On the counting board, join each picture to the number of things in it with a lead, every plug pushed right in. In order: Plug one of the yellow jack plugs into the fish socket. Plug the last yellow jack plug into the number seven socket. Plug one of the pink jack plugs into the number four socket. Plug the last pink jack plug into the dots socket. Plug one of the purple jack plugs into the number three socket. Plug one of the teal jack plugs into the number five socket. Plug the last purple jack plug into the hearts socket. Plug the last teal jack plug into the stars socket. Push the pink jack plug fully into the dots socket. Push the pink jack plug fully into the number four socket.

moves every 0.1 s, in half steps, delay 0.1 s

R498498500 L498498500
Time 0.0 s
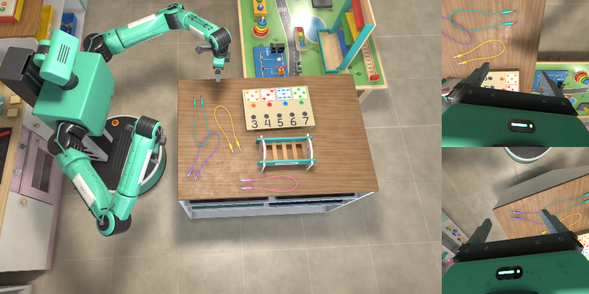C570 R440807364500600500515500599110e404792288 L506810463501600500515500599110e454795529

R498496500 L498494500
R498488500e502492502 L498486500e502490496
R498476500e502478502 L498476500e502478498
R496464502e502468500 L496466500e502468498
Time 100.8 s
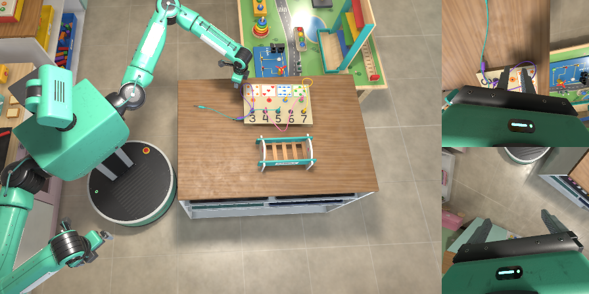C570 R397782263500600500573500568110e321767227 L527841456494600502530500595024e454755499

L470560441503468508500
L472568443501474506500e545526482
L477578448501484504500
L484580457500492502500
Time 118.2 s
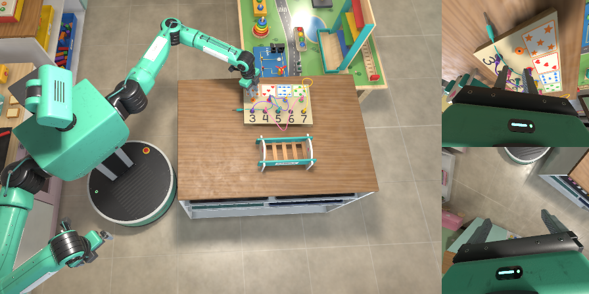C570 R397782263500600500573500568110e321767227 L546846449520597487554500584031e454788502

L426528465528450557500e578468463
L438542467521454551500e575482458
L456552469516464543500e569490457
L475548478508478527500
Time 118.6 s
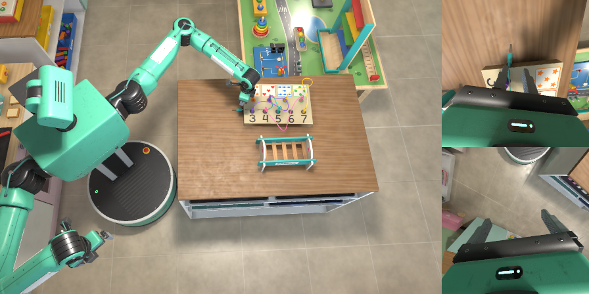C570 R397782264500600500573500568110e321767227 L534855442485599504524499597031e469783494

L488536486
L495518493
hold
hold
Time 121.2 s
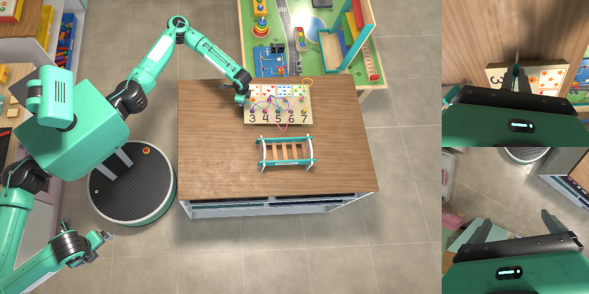C570 R397782264500600500573500568110e321767227 L536850443519598493531501595012e449787504

L565472538468522425500e389568525
L559494537469520433500e409570511
L544512533473516446500e436570499
L523522520482508467500
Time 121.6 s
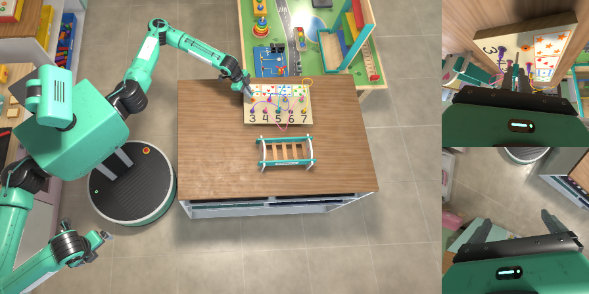C570 R397782264500600500573500568110e321767227 L549847450561572468546500589012e430801507

L507526509
L500518502498500498500
hold
hold
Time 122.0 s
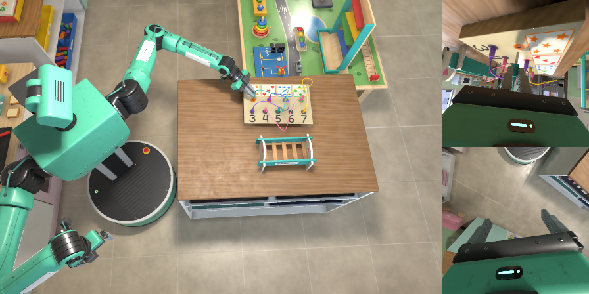C570 R397782263500600500573500568110e321767227 L551851452567564463548500588012e428805506

hold
L498504502499500496500
L498510502499500494500
L498514502
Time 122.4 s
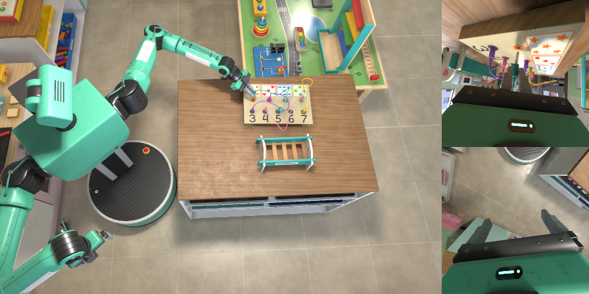C570 R397782263500600500573500568110e321767227 L551852452568563463548500588012e427806506

L498514502
L498516500
L498522500
L498526502e501514496
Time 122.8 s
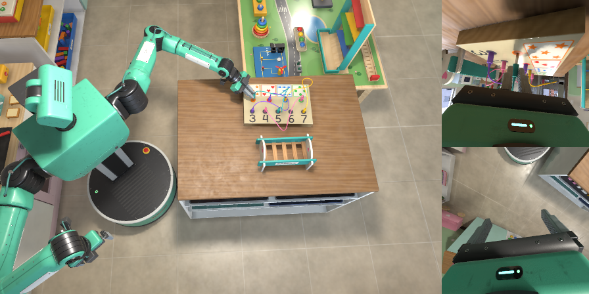C570 R397782264500600500573500568110e321767227 L551856452569562463548500588012e428806506

L498526502
L498528502
L498530502
L498524502
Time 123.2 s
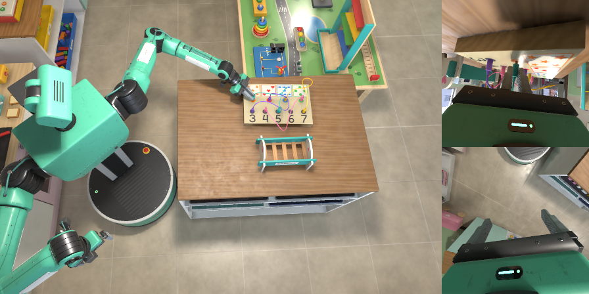C570 R396782263500600500573500568110e321767227 L551861452570561462548499588012e428809505

hold
L498506502
L498498502
L498496502
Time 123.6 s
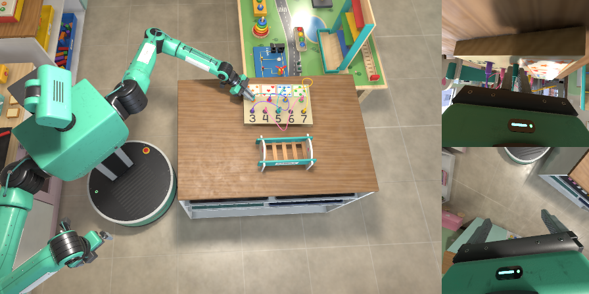C570 R397782263500600500573500568110e321767227 L551861452570561462548500588012e428809505

hold
hold
hold
L498494502500500500516
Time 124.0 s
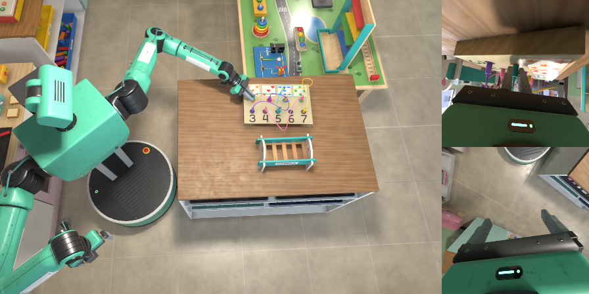C570 R397782264500600500573500568110e321767227 L551861452569562462548500588012e428808505

hold
hold
hold
L496496499
L487486506
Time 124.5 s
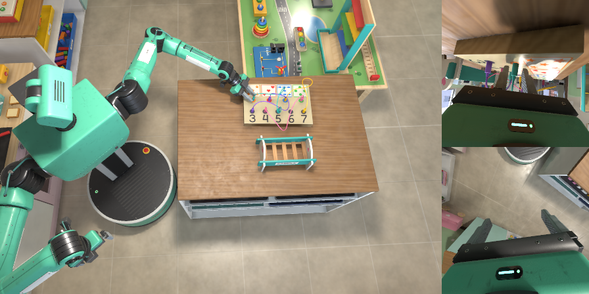C570 R397782264500600500573500568110e321767227 L551861452569562462548500588028e428808505

L477472517e473492506
L469446536502506502500e464482509
L464428557503512507531e462472511
L469418572507522511500e472470510
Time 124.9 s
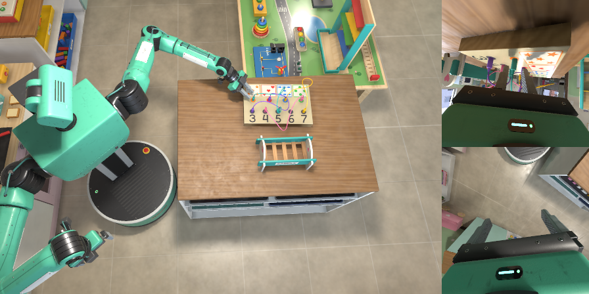C570 R397782264500600500573500568110e321767227 L546853458567564461550500586029e420804507

L477416578508528513500e493472507
L482422572508528511500e509472505
L485432563509524509500e511470506
L488452545507518507500e514476504
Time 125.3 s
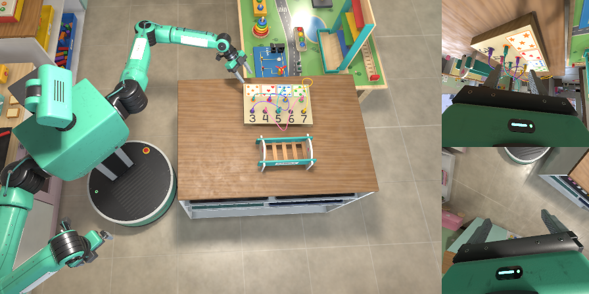C570 R397782264500600500573500568110e321767227 L541836474553571454566500576059e420798509

L492470527505510505500e512486502
L496484514502504502500
hold
hold
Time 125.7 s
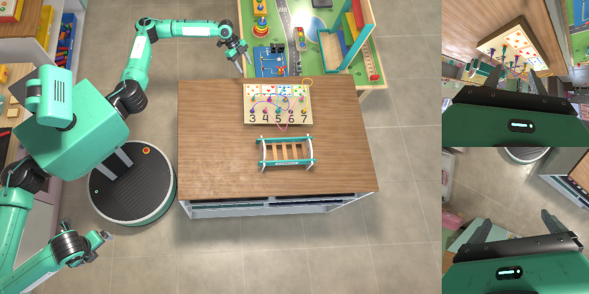C570 R397782264500600500573500568110e321767227 L540831479547574453571500571059e421796509

hold
Le502484502
Le499460506
Le503444507
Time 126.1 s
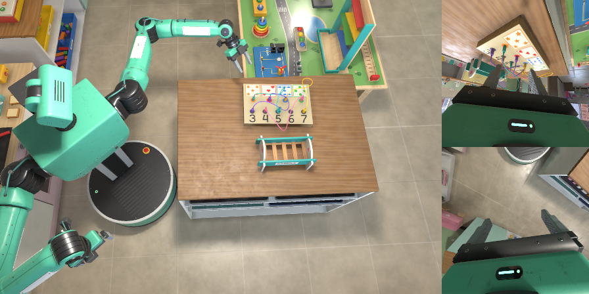C570 R397782264500600500573500568110e321767227 L540831479547574453571500571059e421792510

Le501436506
Le501438504
Le506444501
Le506444499
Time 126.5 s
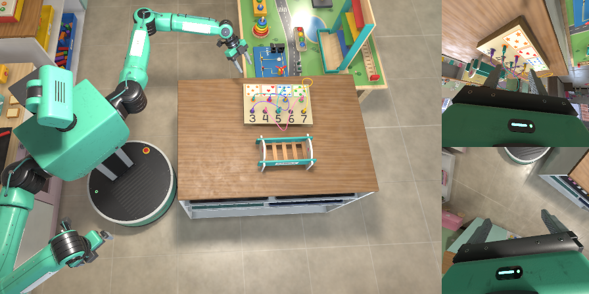C570 R397782263500600500573500568110e321767227 L540831479547574453571500571059e422779510

Le508442497
Le509444495
L500498500500500500471e513450494
L514502498e527474494
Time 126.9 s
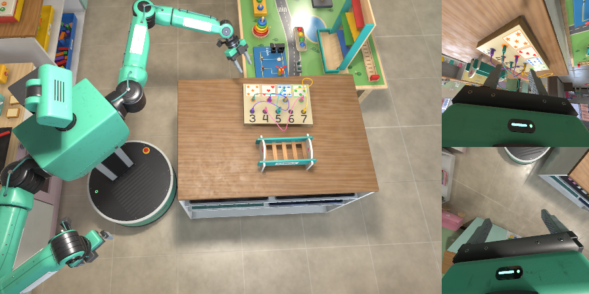C570 R397782264500600500573500568110e321767227 L540831479547574453571500571059e424767510

L533512499500498500500
L563524497500496500500
L590534495500494498500
L606540493498492498500
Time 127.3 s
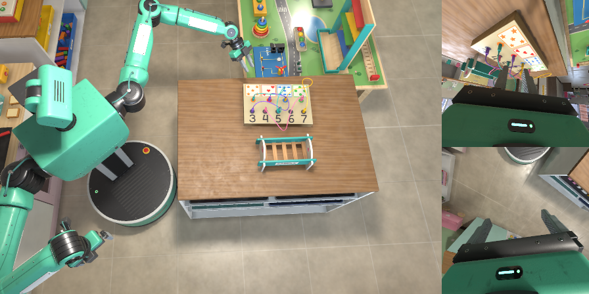C570 R397782264500600500573500568110e321767227 L551835479548574454569500572030e437770508

L612540492498492498500
L611542488500492498500
L608544481500492498500
L602548468500492498500
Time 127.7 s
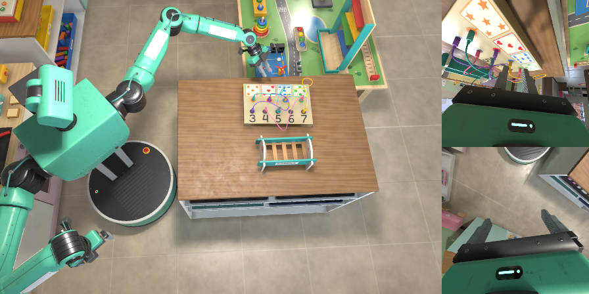C570 R397782264500600500573500568110e321767227 L575845477551573455565501576030e460778499

L597550455
L591550442
L582542437
L555526453502498498500
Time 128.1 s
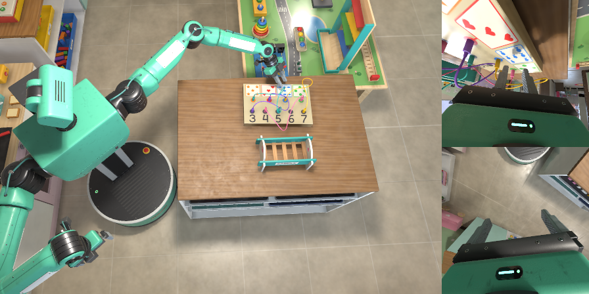C570 R397782264500600500573500568110e320767227 L596856466552573456564501577030e483782484

L530508472
L518502484
L516500484
L519502482
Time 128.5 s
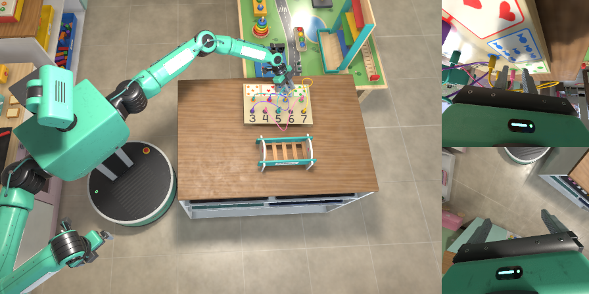C570 R397782264500600500573500568110e320767227 L604859460553573457563500578030e490782476

L519502482
L519502482
L519500482
L514502486
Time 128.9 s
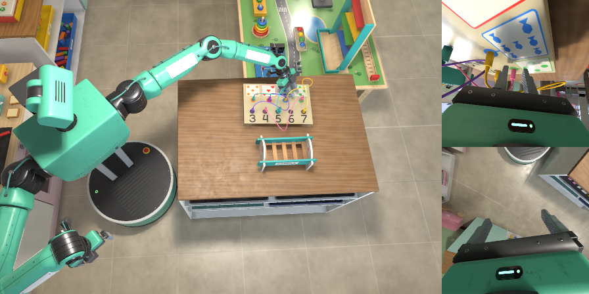C570 R397782263500600500573500568110e320767227 L609860456553573457563500578030e495783470

L507498491
hold
hold
L496496499
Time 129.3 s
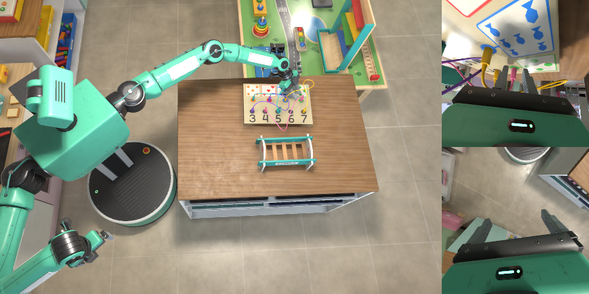C570 R397782264500600500573500568110e320767227 L611860455553573457563500578030e496784469

hold
hold
hold
hold
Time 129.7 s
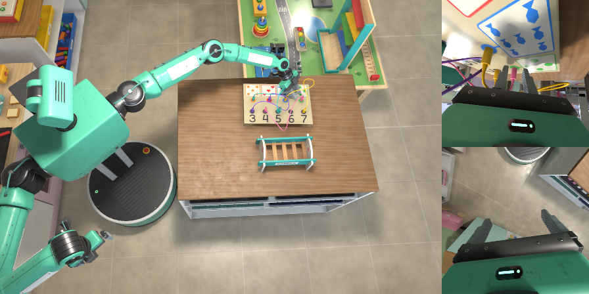C570 R397782263500600500573500568110e320767227 L611860455553573457563500578030e496784469

hold
hold
hold
hold
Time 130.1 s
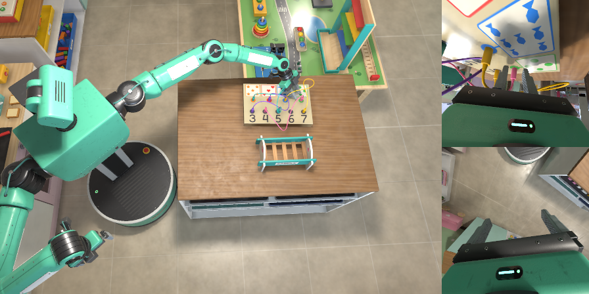C570 R397782264500600500573500568110e320767227 L611860455553573457563500578030e496784469

L505496493
L512496488
L517498482
L517498482
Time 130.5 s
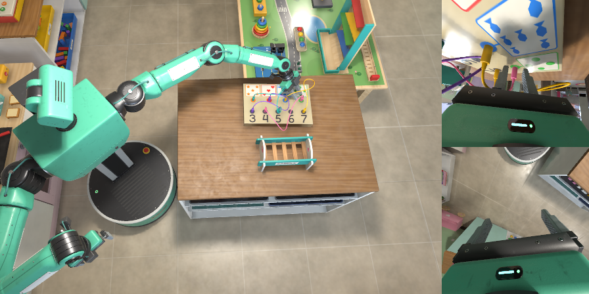C570 R397782264500600500573500568110e320767227 L613860453553573457563500578030e498786465

L512496486
L507496493
hold
hold
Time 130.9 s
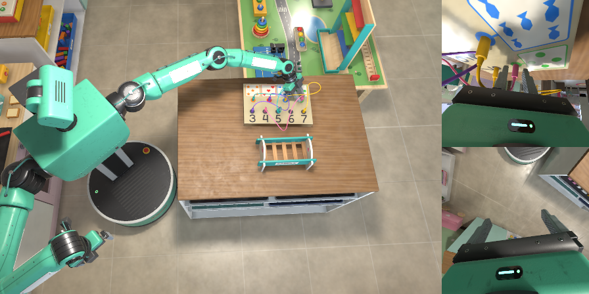C570 R397782264500600500573500568110e320767227 L616861450553573457563500578030e500788462

hold
L498496500500500500469
hold
hold
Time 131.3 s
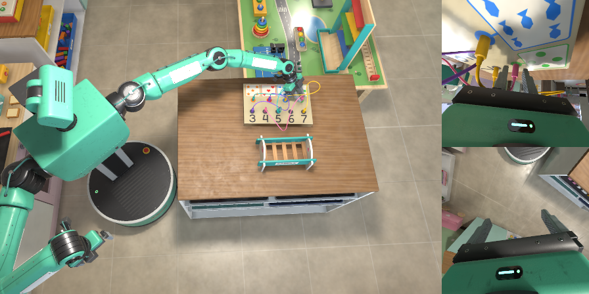C570 R397782264500600500573500568110e320767227 L616861450553573457563500578020e500788462

hold
hold
hold
L496500499
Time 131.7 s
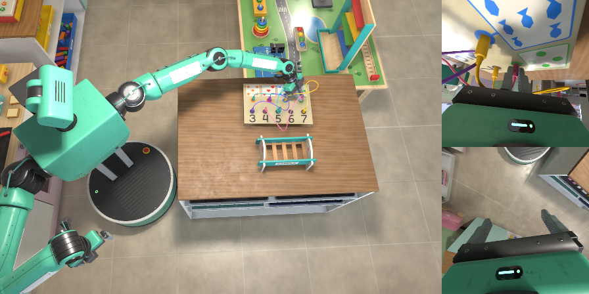C570 R397782263500600500573500568110e320767227 L616861450553573457563500578012e500788462

L496504499
L496508499
L498514500
L498516500
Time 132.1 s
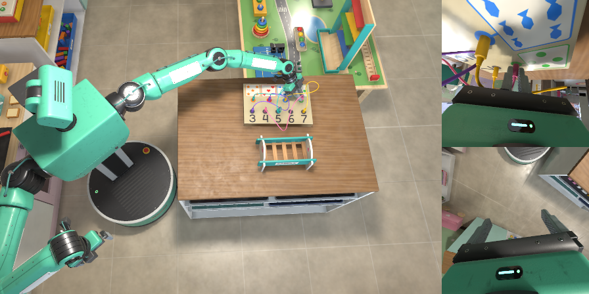C570 R396782263500600500573500568110e321767227 L616861450554573457563500578012e500789461

L498514500e501520492
L498510500
L496502499
L496498499
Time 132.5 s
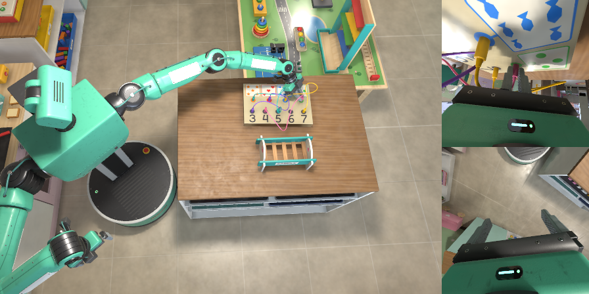C570 R396782263500600500573500568110e321767227 L616861450554572457563500578012e499790462

hold
hold
hold
L496496499
L496494499
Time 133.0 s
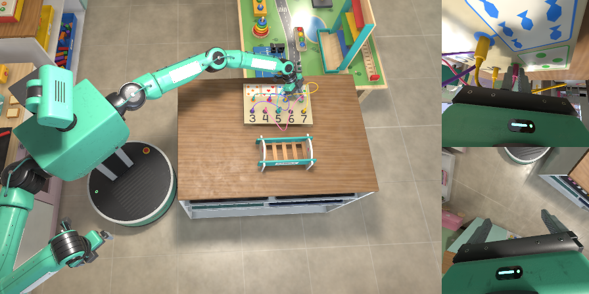C570 R397782263500600500573500568110e320767227 L616861450553573457563500578012e499790462

hold
hold
hold
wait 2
L494490501
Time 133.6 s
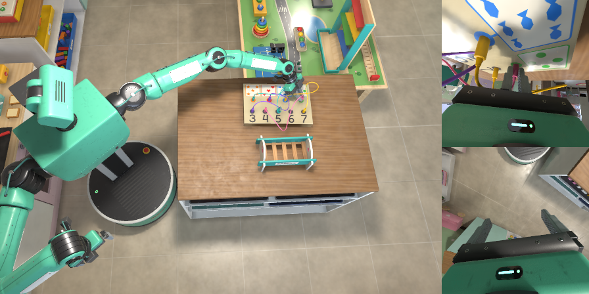C570 R397782264500600500573500568110e320767227 L616861450553573457563500578012e499789463

hold
hold
hold
L494490499500500500515
L494490499500500500514
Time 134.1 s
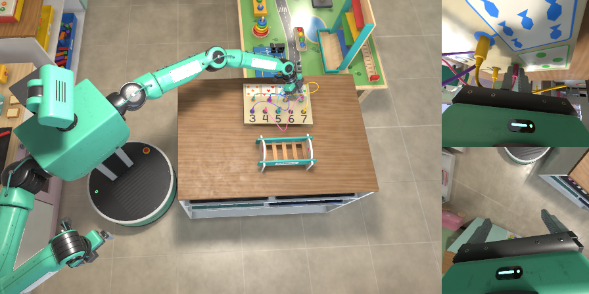C570 R397782264500600500573500568110e320767227 L616861450553573458563500578012e499789463

hold
hold
L495500503
L486498510
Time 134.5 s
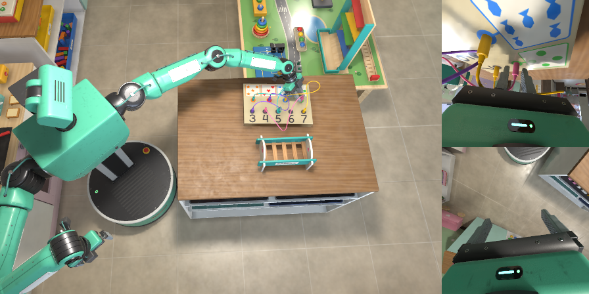C570 R397782264500600500573500568110e320767227 L615860450553573457563500578026e499789464

L473494520
L457490532
L448486541
L445482543
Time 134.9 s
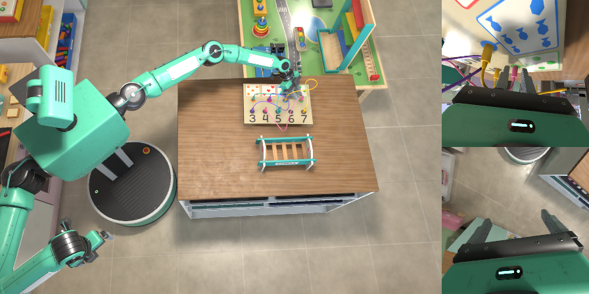C570 R397782264500600500573500568110e320767227 L609860456553573458563499578026e492783473

L445480543
L448476541
L457476534
L469482522
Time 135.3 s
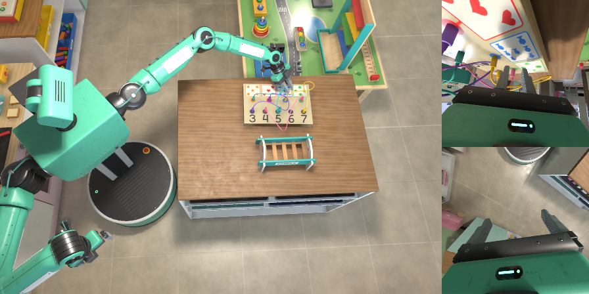C570 R397782264500600500573500568110e320767227 L598856465553573458563499578026e483775483

L482490512
hold
hold
hold
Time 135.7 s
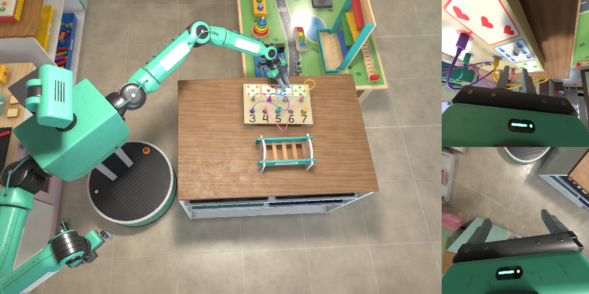C570 R397782263500600500573500568110e320767227 L595854467553573458563500578026e482774484

hold
hold
hold
L498498502
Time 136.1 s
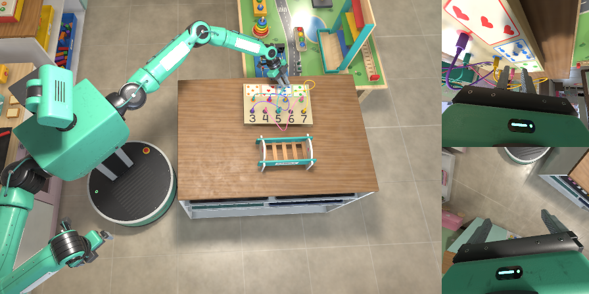C570 R397782264500600500573500568110e320767227 L595854467553573457563500578026e482774484

hold
L498498500
hold
hold
L488480502
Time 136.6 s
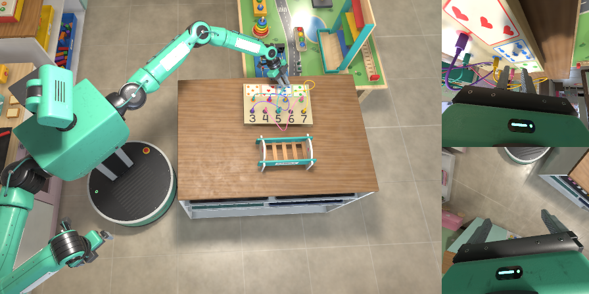C570 R397782264500600500573500568110e320767227 L595854467553573457563500578026e482774484

L475462505500498500500e470486526
L454434508500488500500e436472550
L440416508502478502500e422452553
L438416497501468504500e428430538
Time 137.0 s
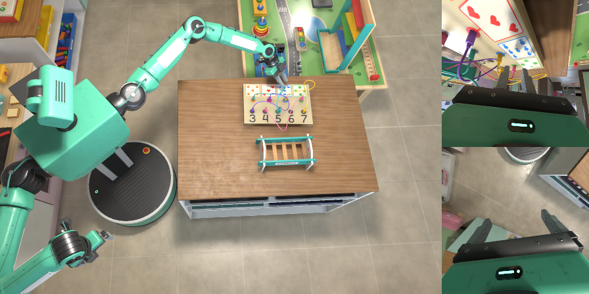C570 R397782264500600500573500568110e320767227 L589845468555574461558500581026e469767493

L444432482503460507500e449418515
L450442471503458507500e464408497
L455456461501460504500e482410481
L458470456499464504500e498420469
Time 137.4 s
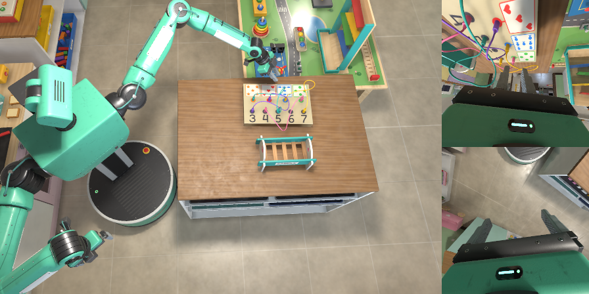C570 R397782263500600500573500568110e321767227 L577831464561577480532499595026e461747493

L460476452499466504500e507430465
L461480446499464506500e508452471
L459482436499458506500e513476480
L456486429499454506500
